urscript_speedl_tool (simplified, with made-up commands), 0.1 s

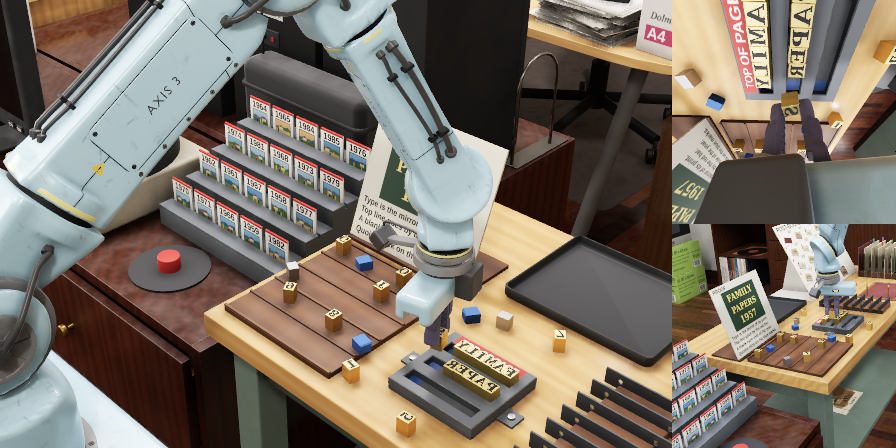R 118 713 925, 1 100 0, -52 1 -86, 16. Base. Camera 769, 0 53 85, 100 1 0

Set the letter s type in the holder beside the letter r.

speedl(in_tool([0.031, 0.016, 0.019, 0.00, 0.01, 0.69]), a=5)
rq_move(219)
set_base([0.000, 0.000, 0.00])
